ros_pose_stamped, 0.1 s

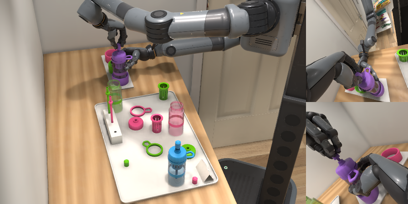R 619 110 89, 25 93 -25, 97 -26 0, 50, tips 17 13 124, 27 81 125, 6 80 125, -14 43 57. L 620 116 196, -5 -4 -100, 37 93 -5, 10, tips 17 -34 123, 25 -60 124, 6 -60 125, -13 -42 57. Camera -85 1511 1183, 28 -72 -64, -93 -37 0
right_pose: {position: {x: 0.6185, y: 0.1097, z: 0.0895}, orientation: {x: -0.627, y: -0.484, z: -0.484, w: 0.372}}
right_gripper: {position: 0.0505}
right_thumb: {thumb_x: 0.0172, thumb_y: 0.0135, thumb_z: 0.1237}
right_index: {index_x: 0.0266, index_y: 0.0806, index_z: 0.1247}
right_middle: {middle_x: 0.0056, middle_y: 0.0803, middle_z: 0.1248}
right_ring: {ring_x: -0.0135, ring_y: 0.0425, ring_z: 0.0566}
left_pose: {position: {x: 0.6195, y: 0.1157, z: 0.1961}, orientation: {x: -0.187, y: -0.982, z: 0.023, w: 0.019}}
left_gripper: {position: 0.0096}
left_thumb: {thumb_x: 0.0169, thumb_y: -0.0339, thumb_z: 0.1231}
left_index: {index_x: 0.0247, index_y: -0.0604, index_z: 0.1242}
left_middle: {middle_x: 0.0056, middle_y: -0.0596, middle_z: 0.1247}
left_ring: {ring_x: -0.0135, ring_y: -0.0420, ring_z: 0.0570}

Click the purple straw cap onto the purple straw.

right_pose: {position: {x: 0.6187, y: 0.1094, z: 0.0890}, orientation: {x: -0.627, y: -0.484, z: -0.485, w: 0.372}}
right_gripper: {position: 0.0358}
right_thumb: {thumb_x: 0.0192, thumb_y: 0.0436, thumb_z: 0.1177}
right_index: {index_x: 0.0267, index_y: 0.0651, index_z: 0.1227}
right_middle: {middle_x: 0.0046, middle_y: 0.0656, middle_z: 0.1210}
right_ring: {ring_x: -0.0134, ring_y: 0.0426, ring_z: 0.0565}
left_pose: {position: {x: 0.6197, y: 0.1158, z: 0.1939}, orientation: {x: -0.187, y: -0.982, z: 0.023, w: 0.019}}
left_gripper: {position: 0.0000}
left_thumb: {thumb_x: 0.0189, thumb_y: -0.0504, thumb_z: 0.1176}
left_index: {index_x: 0.0237, index_y: -0.0514, index_z: 0.1217}
left_middle: {middle_x: 0.0056, middle_y: -0.0496, middle_z: 0.1202}
left_ring: {ring_x: -0.0134, ring_y: -0.0425, ring_z: 0.0569}
